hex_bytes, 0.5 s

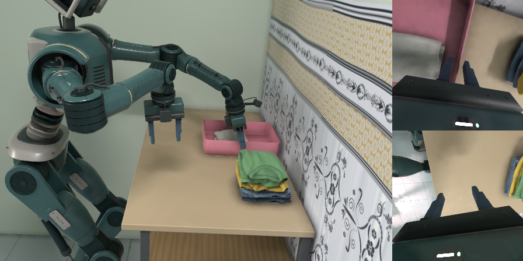R -62 482 1151, 7 99 15, 98 -10 18, 66. L 205 593 1409, 27 96 1, 2 0 -100, 27. Base. Camera 646, 2 37 93, 100 -6 0

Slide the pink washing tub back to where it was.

8008008008008008006767EE802862800800800CA0800800800
